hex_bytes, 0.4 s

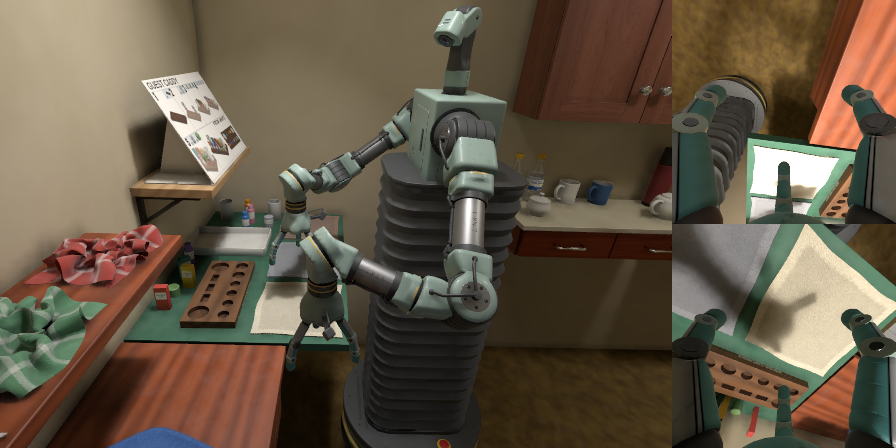R -100 570 980, 0 100 0, 0 0 -100, 138, tips 0 -77 147, 67 39 147, -67 39 147. L -12 584 612, 0 100 0, -76 0 -65, 139, tips 0 78 147, 67 -39 147, -67 -39 147. Base. Camera 1511, 2 43 90, 100 -4 0

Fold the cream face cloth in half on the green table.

77F7EA7F88058057263E38008608027727B180488E7B18046597FE7DB80880277240E8007A080476885C80589885D805800800800
